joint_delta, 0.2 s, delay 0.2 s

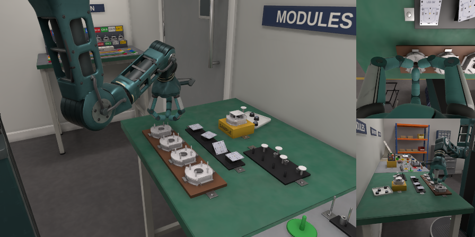R joints -20 -3 116 19 -77 152, 381 145 57, 0 0 -100, -65 -76 0, 12, tips 0 -14 136, 12 7 136, -12 7 136. Torso joints 749. Base. Camera -45 -535 429, 52 75 -42, 82 -58 -2

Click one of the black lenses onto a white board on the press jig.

R500510537497456516499t500501500i500500500m501499500
